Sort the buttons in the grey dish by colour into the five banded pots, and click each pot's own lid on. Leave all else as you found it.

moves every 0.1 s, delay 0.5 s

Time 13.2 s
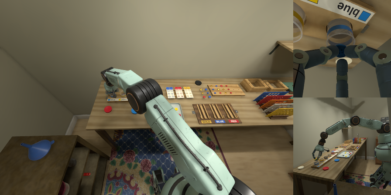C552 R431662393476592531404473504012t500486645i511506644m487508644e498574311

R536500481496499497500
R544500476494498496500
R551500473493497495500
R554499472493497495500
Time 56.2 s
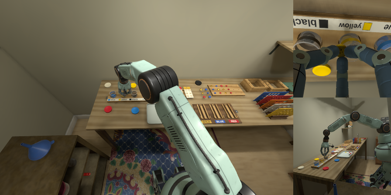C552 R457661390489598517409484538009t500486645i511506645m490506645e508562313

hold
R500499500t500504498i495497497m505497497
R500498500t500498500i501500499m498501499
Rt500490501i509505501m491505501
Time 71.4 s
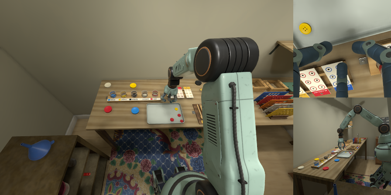C552 R540662373499600501430499571034t500475647i522513647m478513647e545538310

R501509500
R500503500
hold
hold
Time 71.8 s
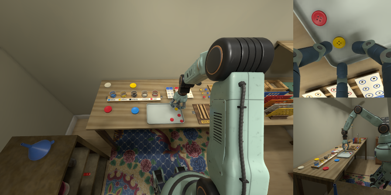C552 R557671363500600500440500580034t500475647i522513647m478512647e553538310

R500506501t500506500i496497500m505497500
R500512502
R500512502t500506500i496497500m505497500
R500509501t500506500i495498500m505497500
R500505500t500506500i495498500m505497500
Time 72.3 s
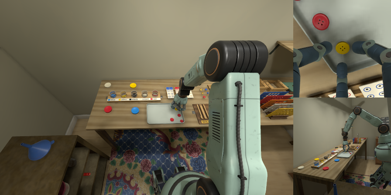C552 R558674363500600500440500580034t500475647i522513647m478513647e554541312

Rt500506500i495498500m505497500
Rt500503498i496498498m504498498
Rt500505496i493496495m508496495
Rt500504497
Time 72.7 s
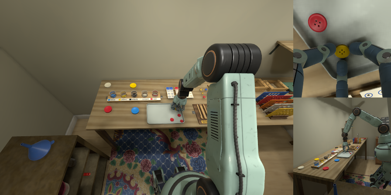C552 R558678364500600500440500580023t500481647i518510647m483510647e554544314

Rt500504498i494497497m506496497
Rt500503499i494497498m506497497
R500502499t500504499i493496497m507496497
R500497499t500505498i492495496m508495496
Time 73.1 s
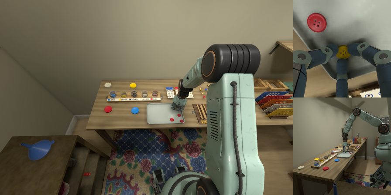C552 R558678364500600500440500580016t500485647i515509647m486508647e554544315

R500490499
R498479500
R494469501501500501500
R481466503502500501500
R466467507502500501500
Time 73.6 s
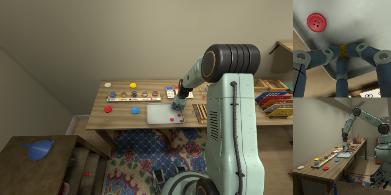C552 R558678364500600500440500580011t500488645i513507645m488507645e554544315

R452479509502500502500
R445492511502500502500
R441498512503500502500
R440500511503500502500
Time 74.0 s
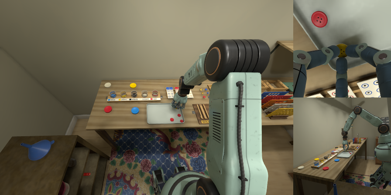C552 R557670364500600500440499580011t500487645i513507645m488506645e553539310

R441500510503500503500
R441500511503500503500
R441500512503500503500
R441500512503500502500
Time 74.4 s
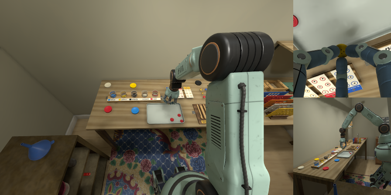C552 R541661367498600504440496580011t500487645i513507645m488506645e545534306

R441500511503500502500
R441500511503500503500
R442500512503500503500
R442500515504500502500
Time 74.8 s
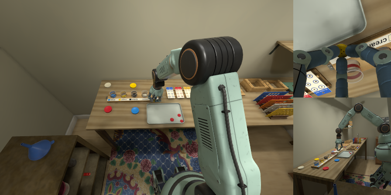C552 R515660372495600508440491580011t500487645i513507645m488506645e533538307

R445500521504500502500
R450500525503500503500
R460501527
R471503526502500501500
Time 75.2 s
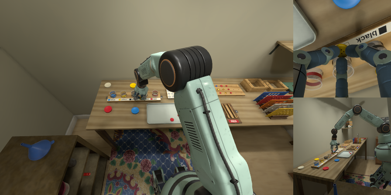C552 R486660378492599512441486579011t500487645i513507645m488506645e522545309

R481506519
R489507512501500501500
R496505506
R499502502
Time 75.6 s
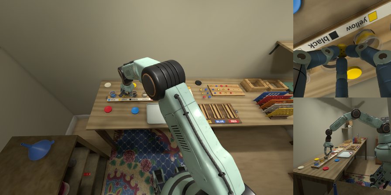C552 R462660386490598516441481579011t500487645i513507645m488506645e510558312

hold
hold
R500499500t500506497i492495496m509496496
R500498500t500501499i496498498m504499498
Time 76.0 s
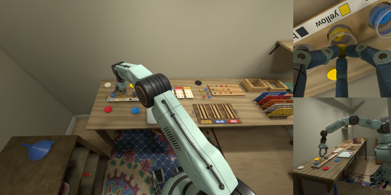C552 R453663394489598518441479578011t500487645i513507645m488506645e505572315

Rt500493500i504503500m495504500
Rt500487501i510506501m489507501
Rt500487502i511507502m488507502
R502500500t500492501
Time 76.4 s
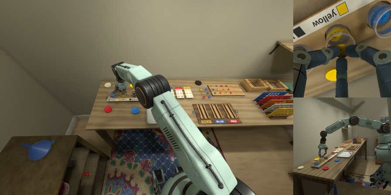C552 R452663395489598518441479578011t500487645i513507645m488506645e505573315

R508498496500499500500
R515497491499498499500
R525497486499497499500
R533499481498495498500
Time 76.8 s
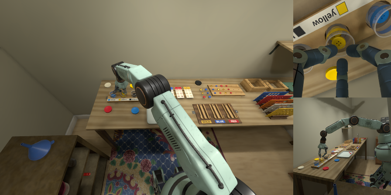C552 R452663395488598518441479578015t500483645i514508645m487508645e505573315

R542499476498494498500
R548500473497494498500
R551499471497493497500
R552500471497493497500
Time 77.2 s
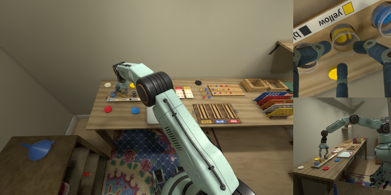C552 R456662393489598517440479577038t500473647i523514646m477513647e507568314

R551500471497493497500
R551501471497493497500
R552501471497493497500
R552500471497493497500
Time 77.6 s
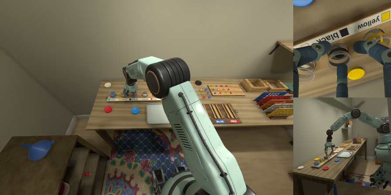C552 R473662383490598514434482573038t500473647i523514647m477513647e516552311

R552500470496493496500
R551500471496493496500
R551500471497493497500
R551501472497493497500
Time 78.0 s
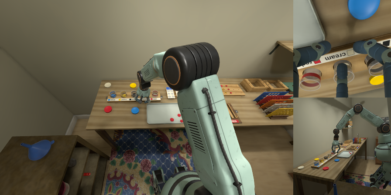C552 R495662370492599510426487566038t500473647i523514647m477513647e526539306

R550506471497493497500
R545513474497494497500
R535520481498496497500
R523524487499497498500
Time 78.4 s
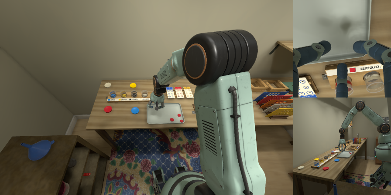C552 R518662357495600505419493558038t500473647i523514647m477513647e536531302

R512522493
R505517498
R501509500
hold
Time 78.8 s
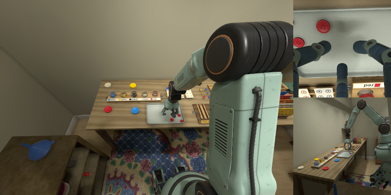C552 R539664345498600501413498549038t500473647i523514647m477513647e545527299

hold
R500506499t500505500i496497500m505497500
R500512498
R500512498t500505500i496497500m505497500
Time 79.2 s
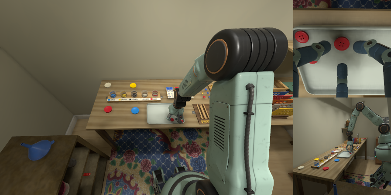C552 R546672341500600500412499547038t500473647i523514647m477513647e548532304

R500509499t500505500i496498500m505497500
R500505500t500505500i496498500m505497500
R500502500t500505500i496498500m505497500
Rt500501500i499500500m501499500
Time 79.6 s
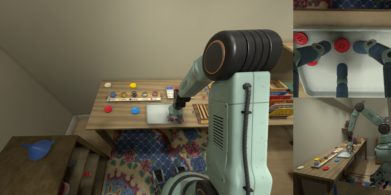C552 R546675341500600501412500547036t500474647i523513647m478513647e548533305

R500502500499500500500t500503498i495497497m505497497
Rt500505497i493496496m507496496
hold
Ri496497498
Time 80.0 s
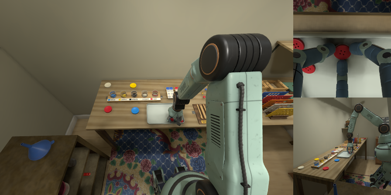C552 R546678341500600501412500547023t500481647i518510647m484510647e547535307

R500501499i495497498m504498498
R500496499t500503499i494497498m505497498
R500489500t500504499i493496497m506496497
R499477503t500505498i493496496m507496496
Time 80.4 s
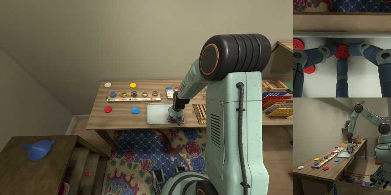C552 R546679341500600500412500547020t500482646i516509646m485508646e547535307

R497468507
R490466520
R482469534
R476481547
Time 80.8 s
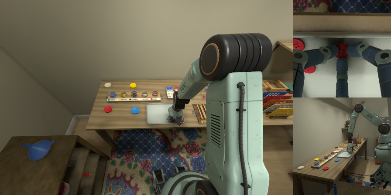C552 R546678341500600500412500547014t500485645i514508645m488507645e547535307

R473493554
R471499557
R471500557
R472500556
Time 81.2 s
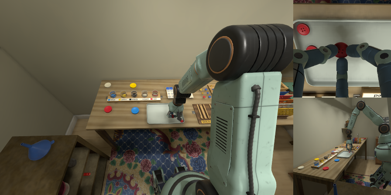C552 R544666345500600500412500547014t500484645i514508645m488507645e547528300

R473501555
R476502547
R481505537
R488508524
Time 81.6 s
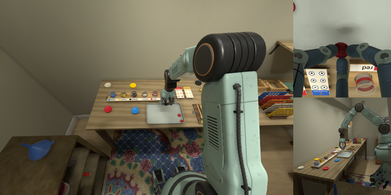C552 R534660364500600499412500547014t500484645i514508645m488507645e542536307

R493510514
R497507507
hold
R500500500501500500500
